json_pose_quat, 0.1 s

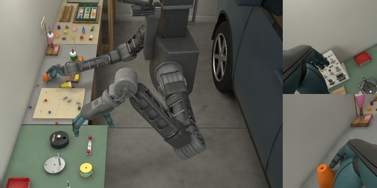R 668 -442 34, 75 11 -65, 14 -99 -1, 37, tips 15 11 124, 15 83 126, 6 44 74, -10 40 66. L 382 529 552, 0 0 -100, -100 0 0, 96, tips 15 12 123, 21 -106 124, 4 -106 125, -13 -107 122. Base. Camera 375 1339 1389, -14 -75 -65, -99 15 4
{"right": {"position": [0.668, -0.442, 0.034], "rotation": [0.033, -0.906, -0.063, -0.417], "gripper": 0.037, "thumb": [0.015, 0.011, 0.124], "index": [0.015, 0.083, 0.126], "middle": [0.006, 0.044, 0.074], "ring": [-0.010, 0.040, 0.066]}, "left": {"position": [0.382, 0.529, 0.552], "rotation": [0.000, -0.707, 0.707, 0.000], "gripper": 0.096, "thumb": [0.015, 0.012, 0.123], "index": [0.021, -0.106, 0.124], "middle": [0.004, -0.106, 0.125], "ring": [-0.013, -0.107, 0.122]}, "base": [0.000, 0.000, 0.000]}

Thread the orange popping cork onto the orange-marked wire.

{"right": {"gripper": 0.032, "thumb": [0.015, 0.017, 0.124], "index": [0.015, 0.079, 0.126]}, "left": {"position": [0.382, 0.529, 0.551]}}
